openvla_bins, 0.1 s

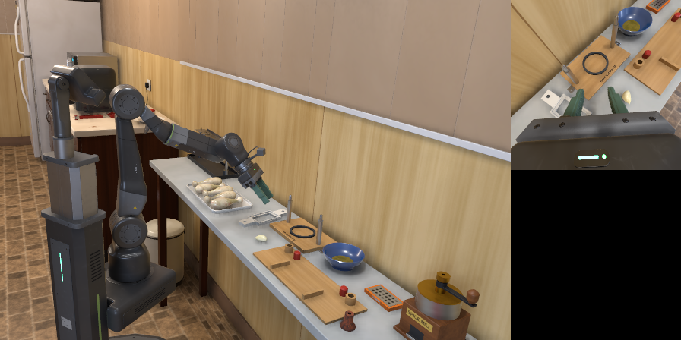R 42 96 1538, 59 80 9, -27 29 -92, 44. Base. Camera 691, 6 -95 -31

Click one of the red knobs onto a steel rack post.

136 136 112 128 133 130 102 128 128 128
